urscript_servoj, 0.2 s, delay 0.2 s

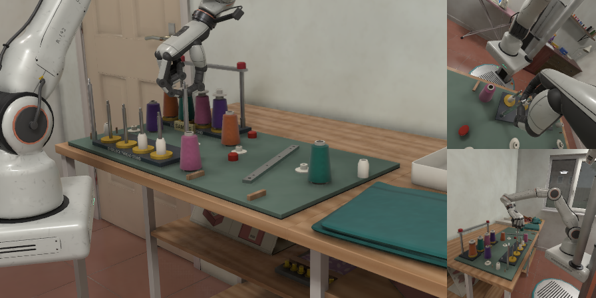R joints -40 30 76 -42 140 148, 418 327 168, 1 -2 -100, -95 -31 -1, 0, tips 24 51 155, 26 79 156, 9 64 89, -15 61 79, -31 60 72. Torso joints 424. Base. Camera 281 -1173 466, 15 95 -28, 99 -17 -3
servoj([-0.6899, 0.5176, 1.3236, -0.7289, 2.4476, 2.5800])
rq_move(255)
set_thumb([0.024, 0.051, 0.155])
set_index([0.026, 0.079, 0.156])
set_middle([0.009, 0.064, 0.089])
set_ring([-0.015, 0.061, 0.079])
set_little([-0.031, 0.060, 0.072])
set_torso([0.424])
set_base([0.000, 0.000, 0.0000])

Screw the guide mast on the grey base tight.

servoj([-0.6375, 0.4967, 1.3566, -0.5589, 2.3520, 2.7891])
set_thumb([0.027, 0.055, 0.153])
set_index([0.026, 0.076, 0.154])
set_little([-0.031, 0.059, 0.072])
set_base([0.000, 0.000, -0.0002])
